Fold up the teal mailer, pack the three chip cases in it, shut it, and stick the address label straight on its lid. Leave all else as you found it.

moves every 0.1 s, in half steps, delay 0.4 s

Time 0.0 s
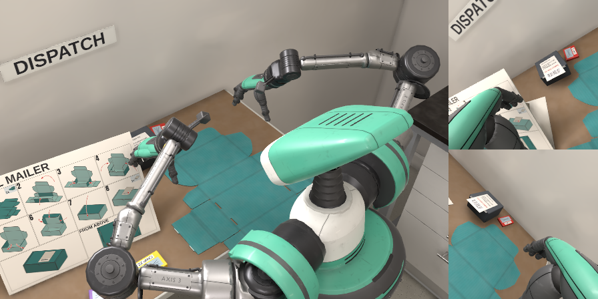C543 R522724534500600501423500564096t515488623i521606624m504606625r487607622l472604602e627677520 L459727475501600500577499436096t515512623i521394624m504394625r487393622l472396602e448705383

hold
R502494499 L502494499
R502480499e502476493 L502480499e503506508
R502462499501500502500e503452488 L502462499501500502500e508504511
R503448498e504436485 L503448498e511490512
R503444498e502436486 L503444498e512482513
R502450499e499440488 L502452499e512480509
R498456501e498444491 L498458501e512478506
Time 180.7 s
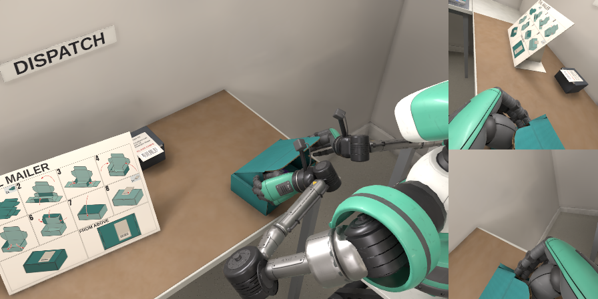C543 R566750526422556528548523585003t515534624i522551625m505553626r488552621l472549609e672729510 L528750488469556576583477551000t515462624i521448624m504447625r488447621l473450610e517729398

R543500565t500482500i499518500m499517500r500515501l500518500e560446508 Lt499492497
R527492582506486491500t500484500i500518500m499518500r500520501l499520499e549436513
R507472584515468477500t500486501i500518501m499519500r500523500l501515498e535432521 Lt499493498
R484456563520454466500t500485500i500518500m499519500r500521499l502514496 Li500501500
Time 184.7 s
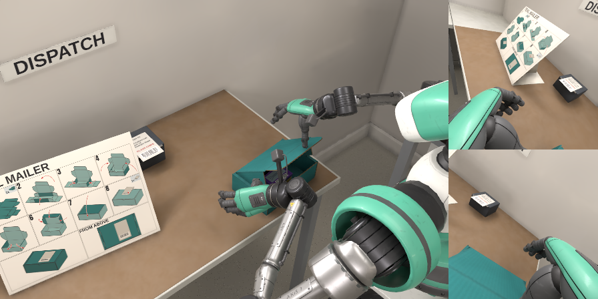C543 R550728514483598508432482571096t515488623i521606624m504607626r488607622l472604602e651707525 L511745474481561577594487533090t515506624i521400626m504401626r488404622l473404607e518729370

L480492534477566527500
L484494539478566528500l500501501
L488494541480566527500
L491494541480566527500l500500501
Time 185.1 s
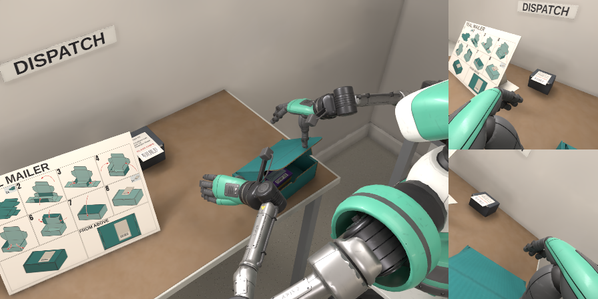C543 R549728514483598508432482571096t515488623i521606624m504607626r488607622l472604602e651707525 L504743478500570571599507493096t515512623i521395624m504393626r488395622l472396602e511713360

L493494545480566527500
L498496548480566527500
L503498552482566526500
L507498554482566526500
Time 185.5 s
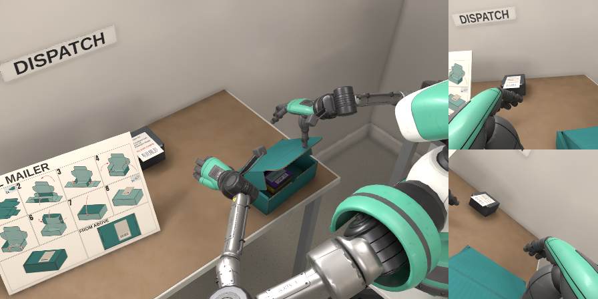C543 R549728514483598508432482571096t515488623i521606624m504607626r488607622l472604602e651707525 L501742486517584552578521441096t515512623i521394624m504393626r488393621l472396602e507706361

L511500556482566526500
L518502559482568526500
L524504559481568524500
Rt500499500 L530508565481568524500
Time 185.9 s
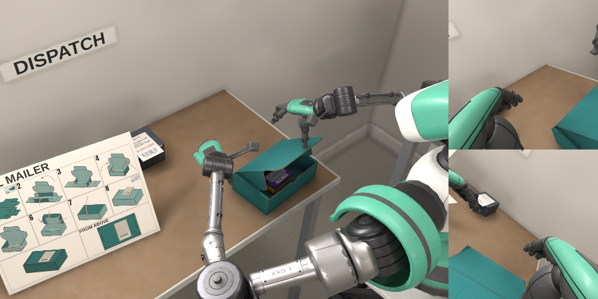C543 R549728514483598508432482571096t515488623i521606624m504607626r488607622l472604602e651707525 L500742495521593530537521410096t515512623i521394624m504393626r488393621l472397603e503703372

L538514569482568523500
L553526575481566521500
L564540577479562518500
L574562560479546515500e577484622
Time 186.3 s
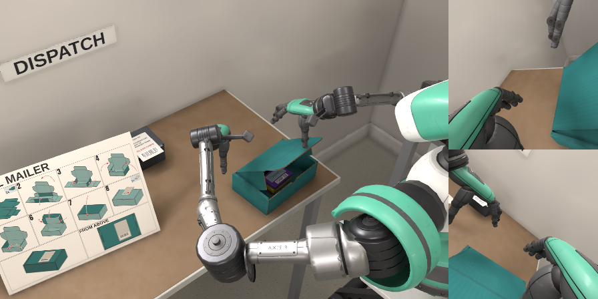C543 R549728514483598508432482571096t515488623i521606624m504607626r488607622l472604602e651707525 L504743507514599507487509401096t515512623i521394624m504393626r488393622l472397603e502703394

L569574536483528510500e566496580
L541554515
hold
hold
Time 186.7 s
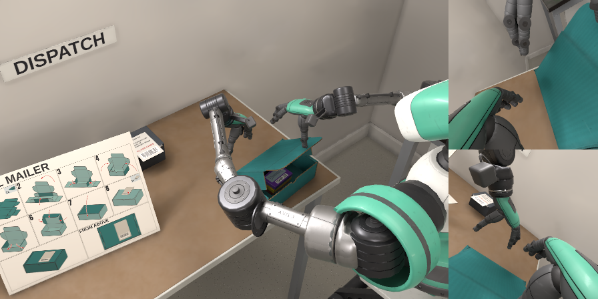C543 R549728514483598508432482571096t515488623i521606624m504607626r488607622l472604602e651707525 L515751522500599489443491418096t515512623i521394624m504393626r488393621l472397603e513700425

L499498498500500500500
L501500502
hold
hold
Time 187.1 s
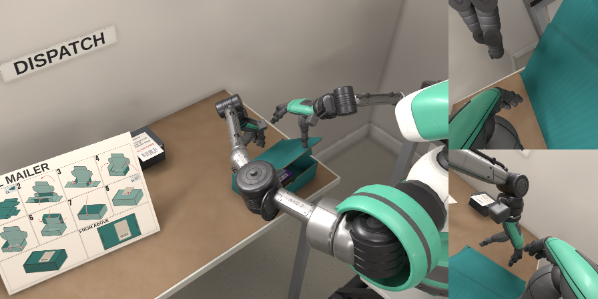C543 R550728514483598508432482571096t515488623i521606624m504607626r488607622l472604602e651707525 L522760525496598483437484424096t515512623i521394624m504393626r488393622l472397603e522700436

hold
hold
hold
hold
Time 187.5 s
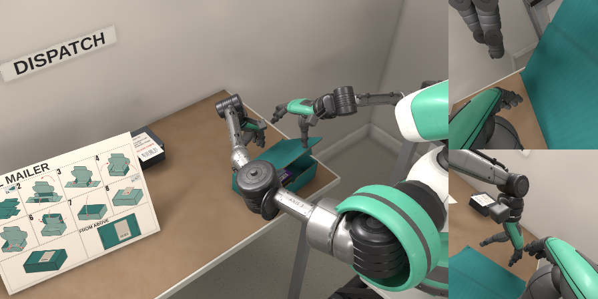C543 R550728515483598508432482571096t516488623i521606624m504607626r488607622l472604602e651707525 L522760525496598483437484424096t515512623i521394624m504393626r488393621l472397603e523700436

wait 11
Rt499500500
hold
hold
Rt500500499
hold
hold
Rt500499500
hold
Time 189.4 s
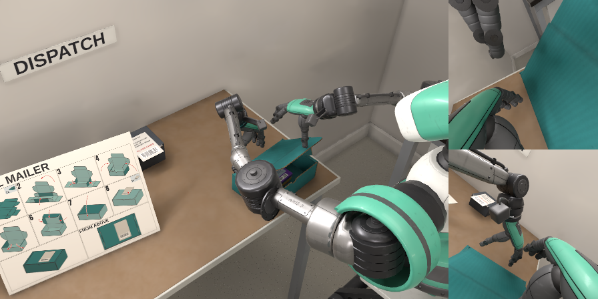C543 R549728514483598508432482571096t515488623i521606624m504607626r488607622l472604602e651707525 L522760525496598483437484424096t515512623i521394624m504393626r488393621l472397603e522700436

Rt500500501
hold
hold
Rt500499499
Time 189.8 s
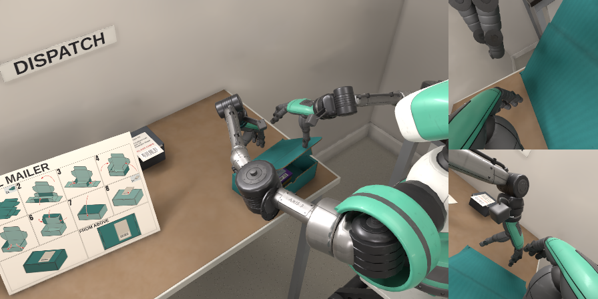C543 R549728514483598508432482571096t515488623i521606624m504607626r488607622l472604602e651707525 L522760525496598483437484424096t515512623i521394624m504393626r488393621l472397603e522700436

hold
L504506492
Rt501498499 L508516484
R502502496t501499500 L510520483
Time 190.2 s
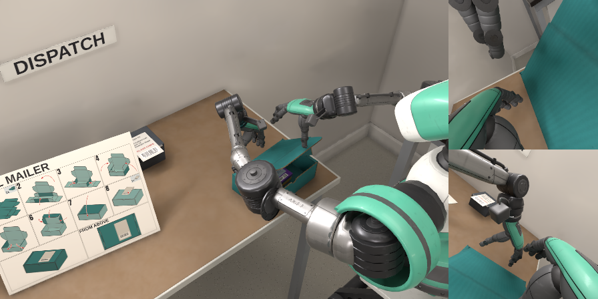C543 R549728514483598508432482571096t515489623i521606624m504607626r488607622l472604602e651707525 L522760525496598483437484424096t515512623i521394624m504393626r488393621l472397603e522700436

R506508491t501500500 L506518491
R515528484t501502501 L503510498
R524552475t501503501e524514495
R525568474
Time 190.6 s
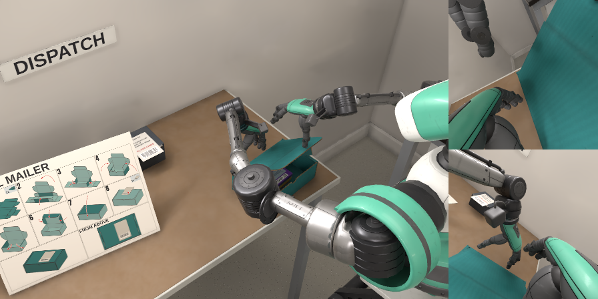C543 R550728514483598508432482571096t515488622i521606624m504607626r488607622l472604602e651707525 L523761524495598483437484424096t515512623i521394624m504393626r488393621l472397603e521701434

R523576478t500503501
R517578483
R512578489
R505574496500500500500t500502500
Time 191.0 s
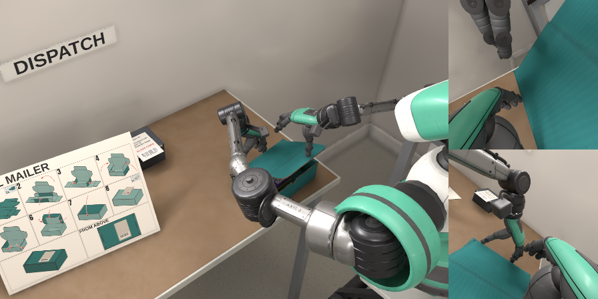C543 R553735510483598508432482571096t516490623i521606624m504607626r488607622l472604602e654709525 L524764522495598483437484424096t515512623i521394624m504393626r488393622l472397603e521703433

R500568500
R497550502502500503500e505512494
R496530505508500507500
R496518508512502509500t500502500
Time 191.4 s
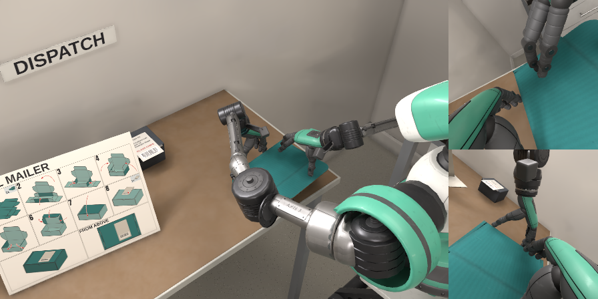C543 R556752507483598508432483571096t516491624i521606624m504607626r488607622l472604602e659715522 L524764522496598483437484424096t515512623i521394624m504393626r488393622l472397603e521703433

R493514508510502510500 L500500500
R490508510508500507500
R489504513 Li501500500
R496498508500502500500
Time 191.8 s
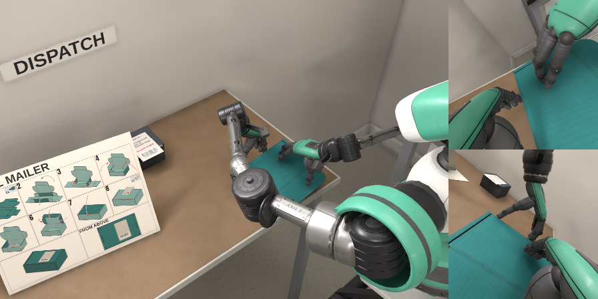C543 R556760508480598510433479571096t516490623i521606624m504607626r488607622l472604602e661718520 L524764522495598483437484424096t515512623i521394624m504393626r488393622l472397603e520703433

R504494499495502496500
R507472492492500493500
R507446492492498493500 Li502500500
R504426492496498495500 Lt501500500
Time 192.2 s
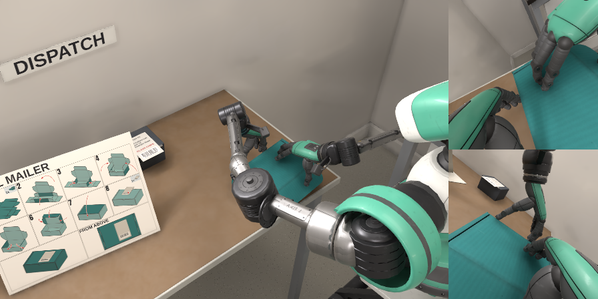C543 R555761509478597513433475570096t515489622i521606624m504607626r488607622l472604602e661719520 L524764522495598483437484424096t515512623i520394624m504393626r488393622l472397603e520703433

R505420494t500498500e487470517
R512434486498500497500t500496500e492474513
R522460476494500495500e498484507
R523494473486498488500 Lt500499500
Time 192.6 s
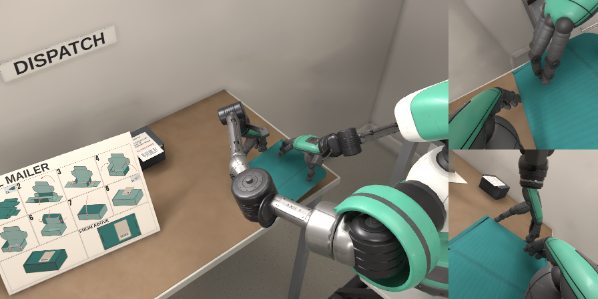C543 R556754507482598508432482571096t515492623i521606624m504607626r488607622l472604602e660717521 L524764522496598483437484424096t515512623i521395624m504393626r488393622l472397603e520703433

R514524482481498481500
R507528492484498485500
Lt501498500
R500502500499500498500 Lt501497500i500501500
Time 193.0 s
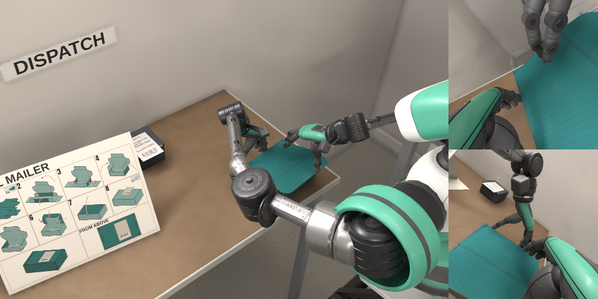C543 R559743504485599504432487572096t515488623i521606624m504607626r488607622l472604602e659712523 L524764522495598483437484424096t515512623i522394624m504393626r488393621l472397603e520703433

Lt501496501i499500500
hold
hold
hold
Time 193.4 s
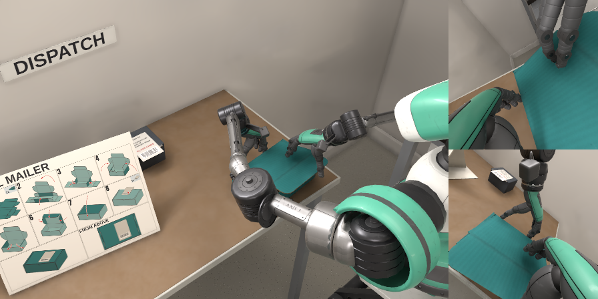C543 R561747502494600495430499571096t515488623i521606624m504607626r488607622l472604602e658713523 L524764522496598483437484424096t515512622i522394624m504393626r488393621l472397603e520703433

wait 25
R492510509499500498500
R485522513500502500500
R492534509513502511500
R503542500526502525500
